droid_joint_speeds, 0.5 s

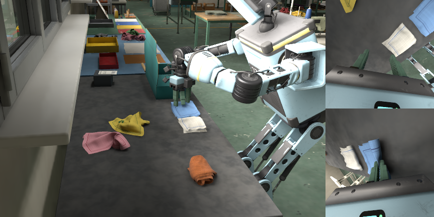R joints 86 44 -69 107 86 -68 55, 480 -108 40, 0 53 -85, 0 -85 -53, 4. L joints 111 30 -74 89 84 -103 -2, 552 157 160, 0 0 -100, -87 -50 0, 60. Torso joints 397. Base. Camera 882 1481 710, -17 -90 -40, -98 17 2

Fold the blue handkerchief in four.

[-0.12, 0.09, 0.06, -0.04, 0.11, 0.13, -0.21, 0.95, 0.00, 0.00, 0.00, 0.00, 0.00, 0.00, 0.00, 0.46, 0.000, 0.000, 0.000, 0.000]
